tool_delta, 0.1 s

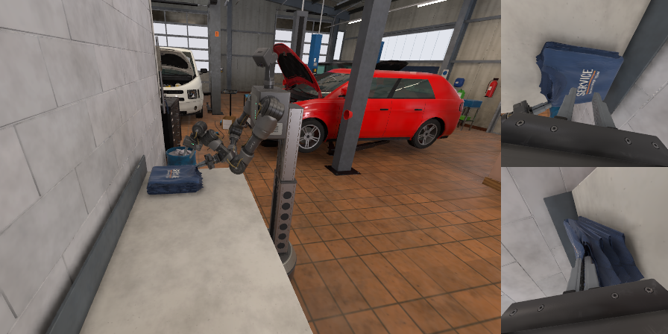R -367 718 1606, -89 26 -38, 26 97 5, 4. L -371 540 1368, -44 88 17, -89 -40 -21, 30. Base. Camera 805, 2 40 91, 100 -4 0

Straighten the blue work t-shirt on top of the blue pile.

R500498499499500500502 L500500500 B500500500
